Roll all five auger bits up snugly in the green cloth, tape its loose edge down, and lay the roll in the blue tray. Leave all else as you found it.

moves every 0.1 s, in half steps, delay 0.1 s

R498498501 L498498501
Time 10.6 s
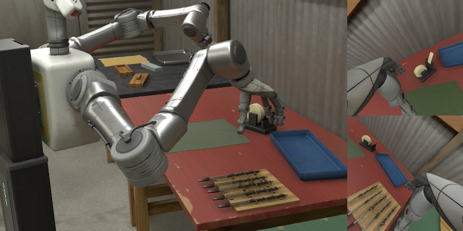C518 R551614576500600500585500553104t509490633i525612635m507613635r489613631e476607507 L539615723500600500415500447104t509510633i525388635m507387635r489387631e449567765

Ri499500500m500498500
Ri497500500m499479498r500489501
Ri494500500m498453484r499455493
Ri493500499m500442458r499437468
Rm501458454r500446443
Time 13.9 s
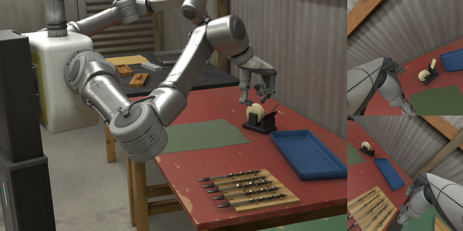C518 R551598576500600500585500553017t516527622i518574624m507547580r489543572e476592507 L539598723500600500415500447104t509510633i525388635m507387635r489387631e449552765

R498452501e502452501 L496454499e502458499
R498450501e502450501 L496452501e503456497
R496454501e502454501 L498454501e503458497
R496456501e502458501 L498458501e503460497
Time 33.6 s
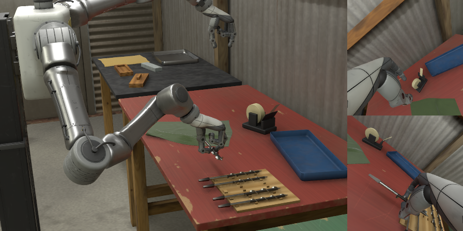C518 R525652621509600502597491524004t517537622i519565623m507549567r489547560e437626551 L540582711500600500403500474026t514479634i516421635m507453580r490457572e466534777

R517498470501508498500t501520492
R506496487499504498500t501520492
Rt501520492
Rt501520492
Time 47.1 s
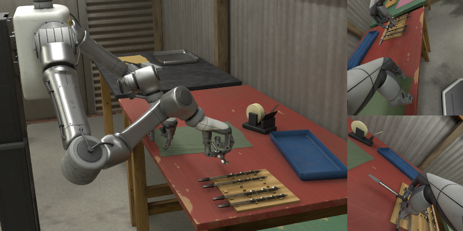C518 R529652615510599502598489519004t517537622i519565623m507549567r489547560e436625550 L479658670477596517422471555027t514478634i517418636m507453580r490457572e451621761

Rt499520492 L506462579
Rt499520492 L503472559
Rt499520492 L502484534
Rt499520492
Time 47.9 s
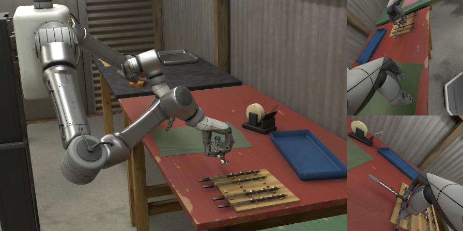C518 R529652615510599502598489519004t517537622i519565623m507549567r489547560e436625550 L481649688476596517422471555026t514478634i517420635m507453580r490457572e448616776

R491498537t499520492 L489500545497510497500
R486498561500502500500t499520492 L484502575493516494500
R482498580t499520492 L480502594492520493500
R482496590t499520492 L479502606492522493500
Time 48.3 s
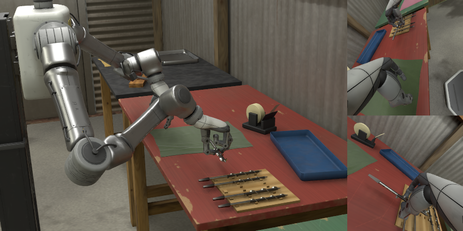C518 R527653622510599502598490519004t517537622i519565623m507549567r489547560e438628554 L480649696480597516425474561026t514478634i517420635m507453580r490457572e442615785

R482498590500502500500t499520492 L480502609492522493500
R482500590t499520492 L478502608491522495500
R482500590t499520492 L479502606491522495500
R480498596500502500500t499520492e539528578 L480502604492520493500
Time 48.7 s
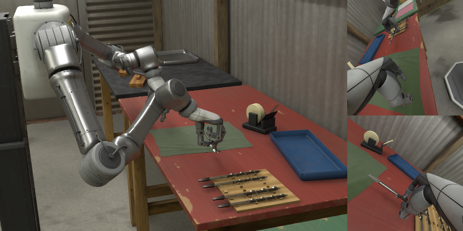C518 R524653641510599502598490517004t517537622i519565623m507549567r489547560e445637569 L476650719487598512435482574026t514478634i517420635m507453580r490457572e423607807

R480500603t499520492e539526587 L481504601492520493500
R479502606500502500500t499520492e533524593 L483504593492520493500
R479502606t499520492e528520596 L486502583493516496500
R479502606t499520492e525516597 L486500575495514496500
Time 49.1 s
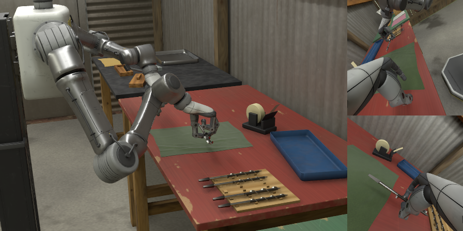C518 R520653662510599502598490516004t517537622i519565623m507549567r489547560e452643587 L472651740494600507447490584026t514478634i517420635m507453580r490457572e403593821

R480502604500502500500t499520492e521512598 L485500571495516496500
R478502604t499520492e517508597 L486502569495516496500
R478504604502502501500t499520492e514504594 L486502569495514496500
R480514594t499520492e507502583 L488500563495512496500
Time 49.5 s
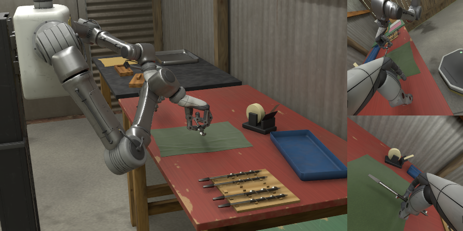C518 R516654685510599501598490514004t517537622i519565623m507549567r489547560e456645607 L470652756497600503456496590026t514478634i517420635m507453580r490457572e393580827

R484530583t499520492e499502568 L490500555495512496500
R488548555t499520492e491504537 L492500533
R494560519t499520492e484508506 L497498512500504500500
R496556499t499520492e484508491
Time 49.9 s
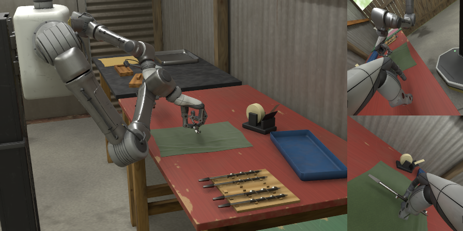C518 R513660703510599501599490514004t517537622i519565623m507549567r489547560e456646621 L468652767500600499463501593026t514478634i517420635m507453580r490457572e388573828

R498540493t499520492e488506490
R499522496t499520492e495502496
R499508498500502500500t499520492
Rt499520492
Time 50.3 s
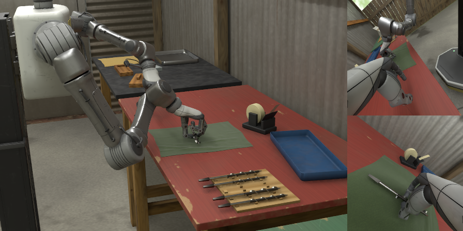C518 R512670703510599501599490514004t517537622i519565623m507549567r489547560e453648619 L468652767500600500464500593026t514478634i517420635m507453580r490457572e388573828

Rt499520492
Rt499520492
Rt499520492
Rt499520492
R500498494t499520492 L499498496
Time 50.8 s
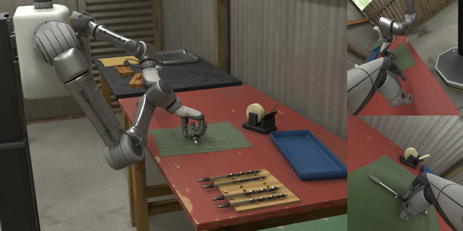C518 R512670703510599501599490513004t517537622i519565623m507549567r489547560e453648620 L468652767500600500464500593026t514478634i517420635m507453580r490457572e388573828

Rt499520492 L500498494
Rt499520492
Rt499520492
Rt499520492
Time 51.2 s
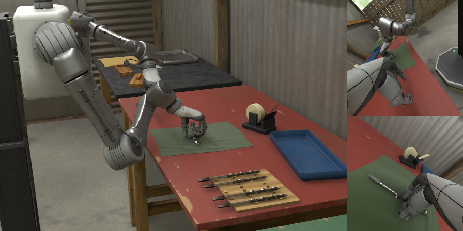C518 R512670703510599501599490513004t517537622i519565623m507549567r489547560e453648619 L468652767500600500464500593026t514478634i517420635m507453580r490457572e388573828

R499496498t499520492
R497496495500492500500t499520492
R496498493500486500500t499520492
R498498493500488500500t499520492
Rt499520492
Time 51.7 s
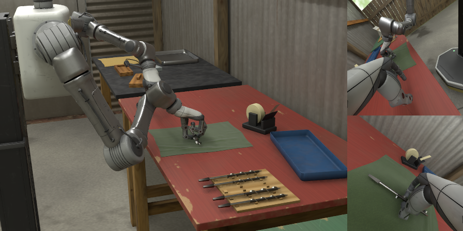C518 R512670702510600502598490519004t517537622i519565623m507549567r489547560e454648617 L468652767500600500464500593026t514478634i517420635m507453580r490457572e388573828

Rt499520492
R498498499t499520492
Rt499520492
Rt499520492
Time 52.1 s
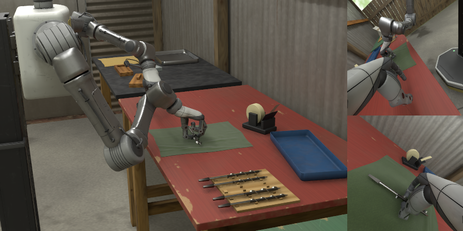C518 R512670702510600502597490520004t517537622i519565623m507549567r489547560e454647616 L468652767500600500464500593026t514478634i517420635m507453580r490457572e388573828

Rt499511496i502488495
R497498497t500501500i500499500
R495498496t500499500i500501500
R495498496
R495490496t500500499i500500499
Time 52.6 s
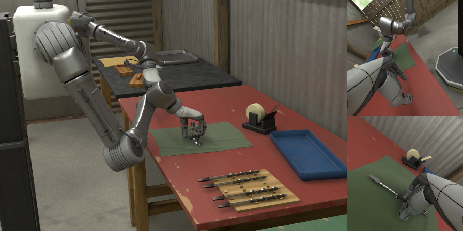C518 R512670702510600502597490520006t517535623i518567624m507549567r489547560e454647616 L468652767500600500464500593026t514478634i517420635m507453580r490457572e388573828

R497476497t500500499i500500499
R501456496t499496500i499504500
R506438493500498500500t499494500i499506500m500499505r500498505e527486506
R512440474500490500500m500498508r500497507e532482482
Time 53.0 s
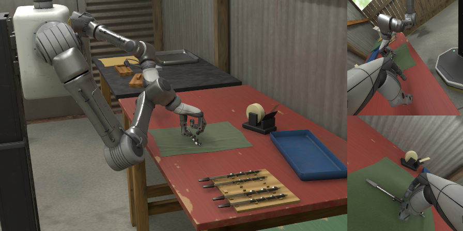C518 R511665702510599502597490520008t517534622i518568623m507549567r489547560e454647617 L468652767500600500464500593026t514478634i517420635m507453580r490457572e388573828

R520462441498478501500m500499509r500497507e528480435
R526482414498468501500m500500507r500499506e520476397
R529492402498464501500m500500505e515470379
R529498402498464501500r500500503e510462380
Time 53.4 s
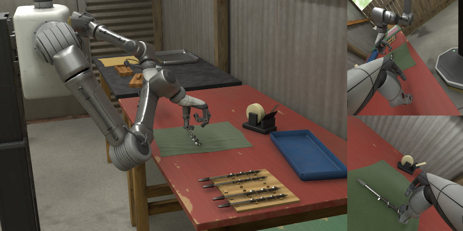C518 R515656691509600502594491534014t516529622i518573623m507547577r489543568e460643604 L468652767500600500464500593026t514478634i517420635m507453580r490457572e388573828

R528500404497464503500e506454381
R528498406497464503500e505444385
R528498406499464502500e504436388
R528498404499466502500e503426392
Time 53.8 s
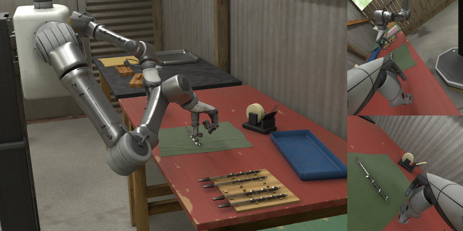C518 R522656671507600501581493558014t516529622i518573623m507547580r489543571e461633579 L468652767500600500464500593026t514478634i517420635m507453580r490457572e388573828

R526498404498466501500e502418401
R526498404497464503500e501412411
R528500406499464504500
R530500407497464503500
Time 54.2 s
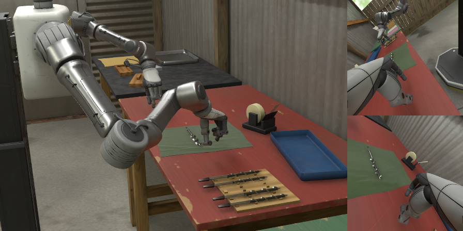C518 R527656651506600501563496577014t516529622i518573623m507547580r489543571e461617558 L468652767500600500464500593026t514478634i517420635m507453580r490457572e388573828

R528498404498466501500
R528498404498466501500
R528498406497464503500
R528498406497464503500
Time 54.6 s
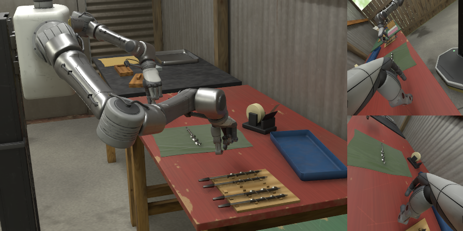C518 R534657631504600500541498591014t516529622i518573623m507547580r489543571e462597545 L468652767500600500464500593026t514478634i517420635m507453580r490457572e388573828

R527496408497464503500
R525496407497464503500
R525498409497464503500
R525500409497464503500
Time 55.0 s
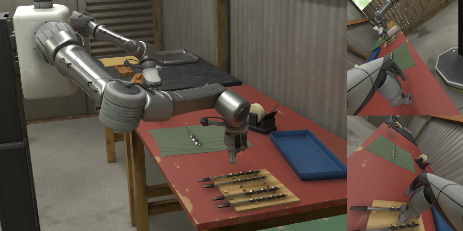C518 R540656611503600499516500599014t516529622i518573623m507547580r489543571e464587542 L468652767500600500464500593026t514478634i517420635m507453580r490457572e388573828

R525500409497464503500
R525500409495464503500
R526500412495464503500
R520504425495468503500
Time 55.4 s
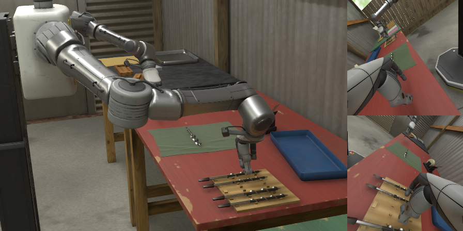C518 R546656591502600499490501600014t516529622i518573623m507547580r489543571e469587546 L468652767500600500464500593026t514478634i517420635m507453580r490457572e388573828

R513510448495478503500
R505514470495486503500
hold
hold
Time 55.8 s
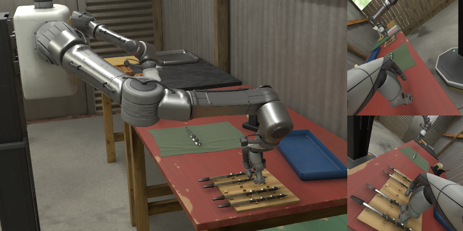C518 R550658579501600498473503596014t516529622i518573623m507547580r489543571e475588552 L468652767500600500464500593026t514478634i517420635m507453580r490457572e388573828

hold
hold
hold
R498500501
R497500503
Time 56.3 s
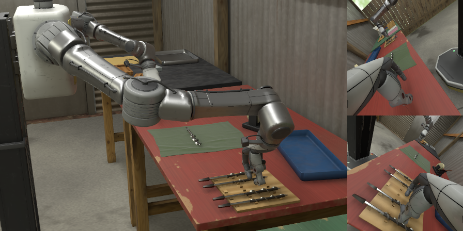C518 R550658579501600496473504596014t516529622i518573623m507547580r489543571e476588552 L468652767500600500464500593026t514478634i517420635m507453580r490457572e388573828

hold
hold
hold
R498514501
